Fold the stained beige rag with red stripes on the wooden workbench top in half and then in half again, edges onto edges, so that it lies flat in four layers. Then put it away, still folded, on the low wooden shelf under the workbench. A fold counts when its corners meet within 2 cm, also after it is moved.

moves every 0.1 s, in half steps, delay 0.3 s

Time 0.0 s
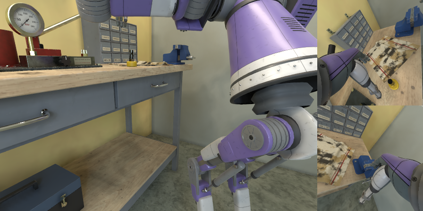C516 R540460505500600500474500597096t515488623i521606624m504606625r487607622e619421501 L463463457500600500526500403096t515512623i521394624m504394625r487393622e457464379

hold
Lm500502500
Li498500500m500519499r500511501
Li496500500m500544485r500542494
Li495500500m502554462r502563467
Lm502540457r503549448
Li498500500m502516470r502522457
Lr501503478
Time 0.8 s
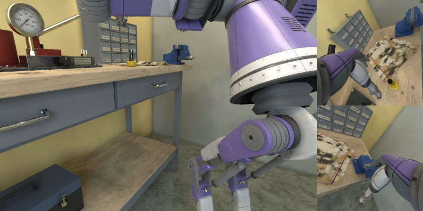C516 R540460505500600500474500597096t515488623i521606624m504606625r487607622e619421501 L463463457500600500526500403080t515512623i517394624m504440608r488439612e457464379

Lm500501494r500500492
Lm500500496r500499496
Rm500498500 Lm500500497
Ri498500500m500481499r500489501
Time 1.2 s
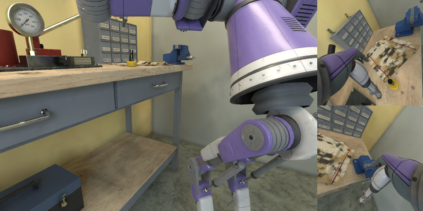C516 R540460505500600500474500597096t515488623i521606624m504606625r487607622e619421501 L463463457500600500526500403072t515512623i515395624m506456578r490461569e457464379

Ri496500500m500456485r500458494
Ri495500500m502446462r502437467
Rm502460457r503451448
Ri498500500m502484470r502480458
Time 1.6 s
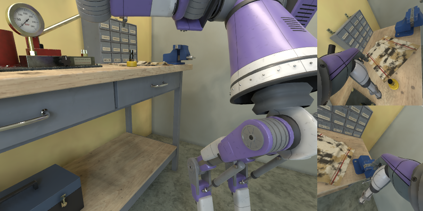C516 R540460505500600500474500597096t515488623i520606624m504593625r487598622e619421501 L463463457500600500526500403072t515512623i515394624m506456575r490460566e457464379

Rr501497480
Rm500499494r500499493
Ri500499500m500500496r500500495
R486504504500498500500t500506501i500494501m500500497 L498508512500498500500t500494502i500505502
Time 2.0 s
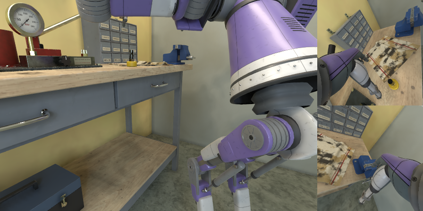C516 R540460505500600500474500597072t515488623i516605624m506544580r490540572e619421501 L463463457500600500526500403072t515512623i515394624m506456575r490460566e457464379

R466512513500494500500t500511501i500489501 L496520530500494500500t500489502i500511502
R443522523500490500500t500512501i500486501 L494536552500490500500t500489501i500511501
R425528529500486500500t500513500i500486500 L492546566500486500500t500489500i500512500
R418534531500484500500t500512500i500487500 L489552574500484500500t500491499i500510499
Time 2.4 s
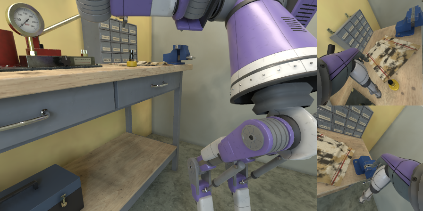C516 R538461505500600500473500596066t515492624i515601625m506544575r490540566e619421501 L463464459500600500527500404067t515509624i515398625m506456575r490460566e457464379

R421542533500484500500t500513500i500487500 L483554574500484500500t500490500i500511500
R430552538502488501500t500513500i500489500 L474554572503486500500t500488500i500512500
R440562544502490501500t500511500i500495500 L467556569503490500500t500489500i500511500
R452570546500492503500t500499500 L459556562502492501500t500490500i500505500
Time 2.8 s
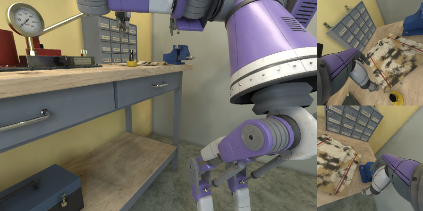C516 R523467511501600500463501593040t515508624i515582625m506544575r490540566e608426502 L461474473500600499536499407045t515495624i515414625m506456575r490460566e455459383

R459574547500494503500t500506499i500490499m500500498r500500499 L453554557502494501500t500502500
R464572543502494501500t500501500i500498500m500500499r501500500 L454548553502494501500t500494499i500510499m500500498r500500499
R469568541502494501500t500504500i500497500r501500500 L456544547502494501500t500499500i500502500m501500500r500500501
R474558535t500501500i500503500m500500501r500500501 L463538539502494501500t500494499i500505499m501500500r500501500
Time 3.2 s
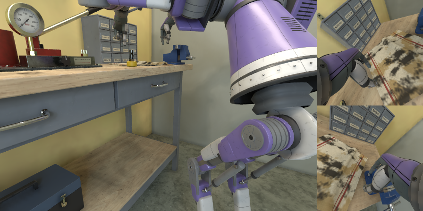C516 R511480520501600499457501590028t515517624i516575625m506544574r490540566e598434502 L453486487500600499543499410027t515482625i516425625m506456574r490460566e453454391

R481544526502496501500 L472530531t500499500i500497500m500500501r500500501
R487528515 L483520520
R495512506i499501500 L494508508
R499502502
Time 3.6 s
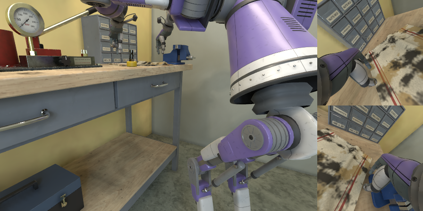C516 R505494528500600500454500589022t515521624i516572625m506544574r490540566e592443502 L445494496500600499546499411021t515479624i516430625m507456574r490460566e452450398

Rt500499500 L498498499500498500500
hold
hold
R497512503 L496512502
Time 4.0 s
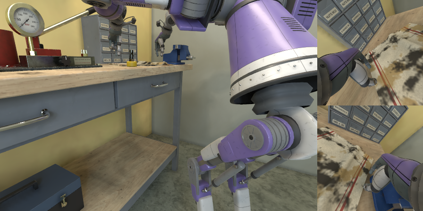C516 R503496530500600500453500588022t515521624i515573625m506544574r490540566e591446501 L444496498500600500547500411023t515479624i516427625m506456574r490460567e452450401

R495530506 L490530502
R491542508497500500500 L486544504501498498500
R491546508 L486548504
R495542506 L490542502
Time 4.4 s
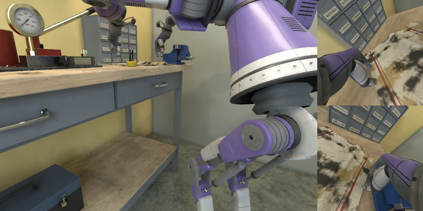C516 R503498530500600500453500588023t515520624i515573625m506544574r490540566e591446501 L443498498500600500547500412023t515479624i516427625m506456574r490460567e452450401

R497534503 L494534501
R500524500 L498524499
R498514499 L500514500
hold
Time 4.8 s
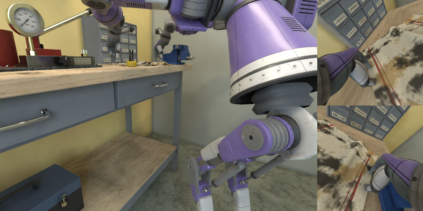C516 R502507532500600499453501588023t515520624i515573625m506544574r490540566e589451501 L440507499501600500548500412023t515479624i516427625m506456574r490460567e452451402

Rt500503500i501497500r500500499 L500512500i499499501
R500510500t500507499i501493499m500500497r500500497
hold
Rt501505500i501496500m500500497r500500497
Rt501506500i501495500m500500497r500500497 Lt500498500i500503500
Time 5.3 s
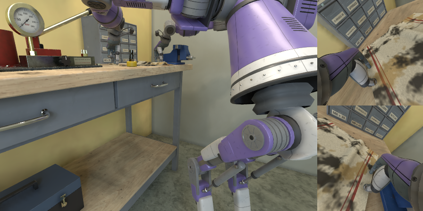C516 R502508532500600500453500588023t515520624i515573625m506544574r490540566e588453501 L440508499500600501548500412023t515480624i515427625m506456574r490460567e452451402

Rt502515497i502486497m500500497r500500497 Lt500496500i500506500
Rt503526492i503476492m500500497r500500497 L498510499
R499508502t502526490i503476490m500500497r500500497 Lt501495500i501507499
R499504502t502519492i503482492m500500497r500501497 L500508497i501507499
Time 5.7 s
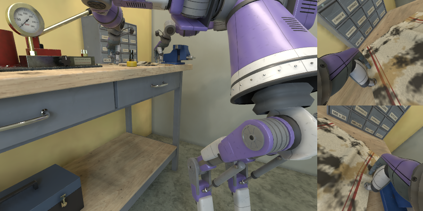C516 R502508532500600499453500588015t515525624i516568625m506544570r490540562e589453501 L440508499500600501548501412023t515480624i515428626m506456574r490460567e452451402

Rt502520492m500500497 Lt500496500
Ri503481492m500501498r500501498 Lt500496500i500504500
R500506500t503521492i504481492m500501498r500501499 Lt500496500i500503500
R500508500t502521491i503479491r500501499 Lt500495500i500504500
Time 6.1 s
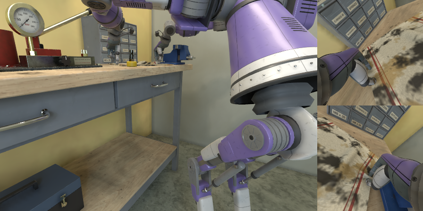C516 R502509532500600499453501588000t516538621i517556622m506544566r490541558e588453501 L440508499500600501548500412017t515477624i515433625m506456574r490460567e452451402

Rt502522490i502479490r500501499 Lt500495500i500504500
Rt503523490i504478490 Lt500494500i500504500
Lt501494500i501505500
Lt501494500i501505500
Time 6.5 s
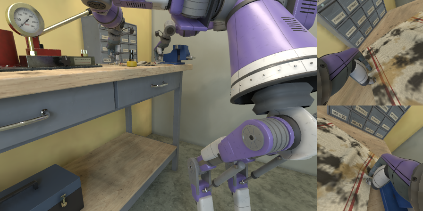C516 R501509532499600499453500588000t515538622i516556623m506545563r490542556e588453501 L440508499500600501548500412013t515474624i515437625m506456574r490460567e452451402

R500508500t503524490i504477489 Lt501494500i501505500
Lt500493500i500505500
Rt503525489 Lt500493500i500506500
R502508501i505476489 L498508499t500492499i500506499
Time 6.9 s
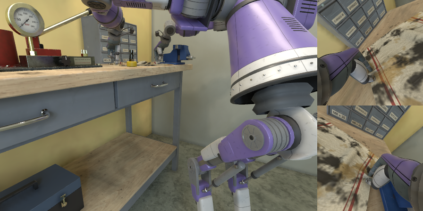C516 R502509532499600500453500588000t516538622i517555623m506545563r490543556e589453501 L441508499500600501548500412005t515469625i516442626m506456574r490460567e452451402

Ri505476488 L497508500t500496499i501507498
Rt503526488 Lt501494499i501504499
R502508501i505475488 Lt502483495i503514495m500500499r500500498
L500506500t503471489i505525489m500500497r500500497
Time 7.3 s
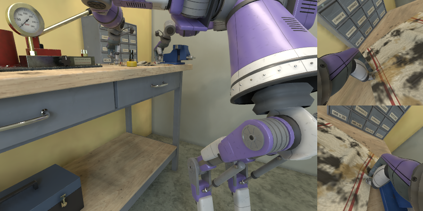C516 R501509532499600500453500588000t515538623i516555624m506545563r490543556e589453501 L441508499501600501548500412000t515465626i516446626m506456574r490460567e452451402

Lt504464483i506532482r500500497
Rt503527488 L500508500i506532482m500500497r500500497
Ri505475487 Lm500500497r500500497
Lm500500497r500500497
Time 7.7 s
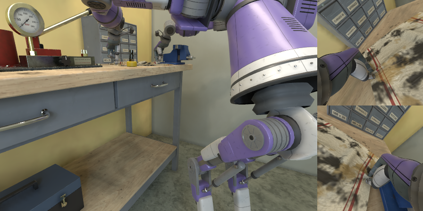C516 R501509532499600500453500588000t515538623i516555624m506545563r490543556e589453501 L440508499501600500548500412000t515464626i517448626m506456573r490460565e452451402

R502508501 Lm500500497r500500497
Rt503528487 Lm500500497r500499497
R500504503 L497504500m500500497r500499497
R501488508e500500500 L496488505m500500497
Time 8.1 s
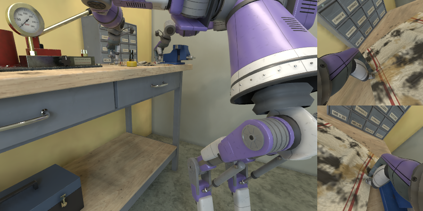C516 R501509532499600499453500588000t515538623i517555624m506545563r490543556e589453501 L441508499501600501548500412000t515463625i516448626m506456569r490460561e452451402

R501464514e504502501 L497466513m500500497r500499498
R506438518i505474487 L498440524m500499498
R513422516 L501426534502502501500r500499499
R520422511501508498500 L506426543503508505500m500499499r500499499
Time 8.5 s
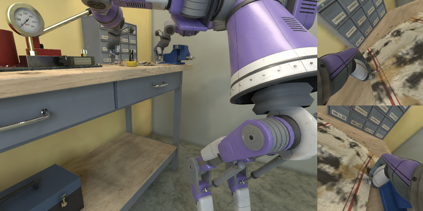C516 R502508532500600499453501588000t515538623i517555624m506545563r490543556e588453501 L440507499501600500548500412000t515463625i516448626m506456565r490459557e452450402

R523432503501518498500 L511432553506514508500
R528442497500522500500i505474486e511456499 L516438560508518509500e505482522
R534442494500522500500e516454500 L516440562510518510500e509474543
R535442492501522498500 L518444564508518509500
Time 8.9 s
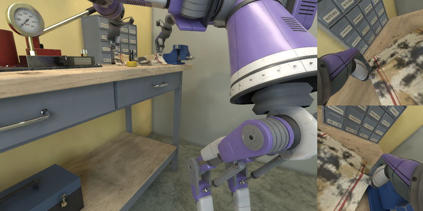C516 R504493535500600500455500589000t515538623i516555624m506545563r490543556e590447501 L440493506499600501546502411000t515463625i516448626m506455563r490457556e453445408

R535446492500522497500 L519444565510518510500
R533448488498522499500 L522446565510518510500
R534454484498522499500 L526452566510518510500
R535460477500526497500 L534460569511522512500
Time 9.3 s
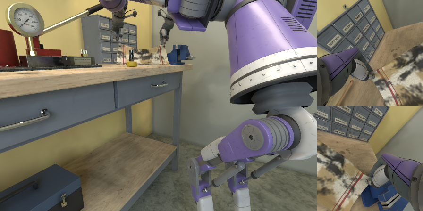C516 R511481534500600500470500595000t515538623i517555624m506545563r490543556e593438501 L443480519493599508533510406000t515463625i516448626m506455563r490457555e455439417

R534468474501530498500 L542472568513524513500
R531480466501532498500 L548484565513524513500
R529490462500532497500e500476490 L554492563513526513500
R526496462500528497500e499468486 L554500557513526513500
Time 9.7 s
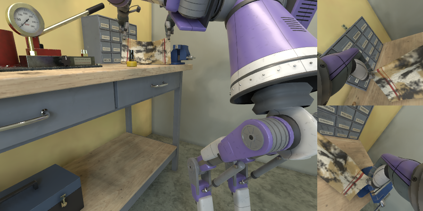C516 R518470531501600500487500599000t515538623i517555624m506545563r490543556e596431500 L449470534487598516518518403000t515463625i516447626m506455563r490457555e458434428

R521500465500526497500e498466483 L548500552512522510500
R517500470498522499500e496472486 L538502542511518509500
R513500477498516499500e499478489 L530500533508514506500
R509500489498508499500 L516502516505506504500
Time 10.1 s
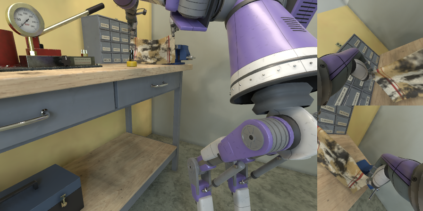C516 R524468523502600500510499600000t514538623i517555624m506545563r490543556e597426498 L460468548482594527498527404000t515463625i516447626m506455563r490457555e462433437

L506500505
hold
hold
hold
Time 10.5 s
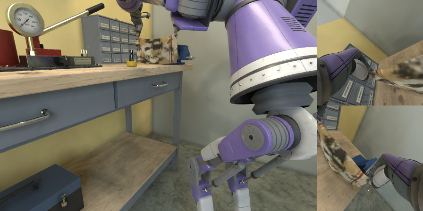C516 R527468519502600500522500598000t514538623i517555624m506545563r490543556e596421496 L466468555480592534487532406000t515463625i516447626m506455563r490457555e464433442

hold
hold
hold
hold
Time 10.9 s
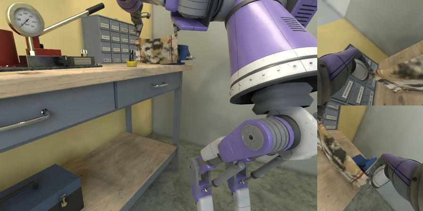C516 R527468519502600499522500598000t514538623i517555624m506545563r490543556e596421496 L466468555480592535487533406000t515463625i516447626m506455563r490457555e464433441

hold
hold
hold
hold
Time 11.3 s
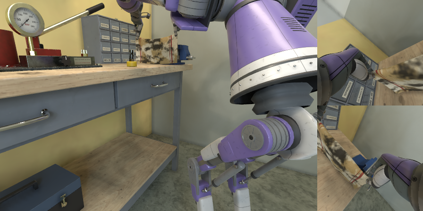C516 R527468519502600499522500598000t514538623i517555624m506545563r490543556e596421496 L466468555480592535487533406000t515463625i516447626m506455563r490457555e464433441

hold
hold
hold
hold
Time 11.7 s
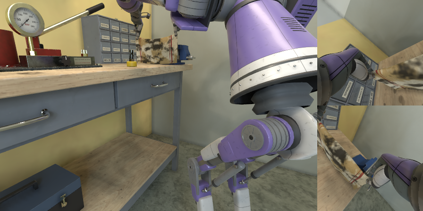C516 R527468519502600499522500598000t514538623i517555624m506545563r490543556e596421496 L466468555480592535487533406000t515463625i516447626m506455563r490457555e464433441

hold
hold
hold
hold
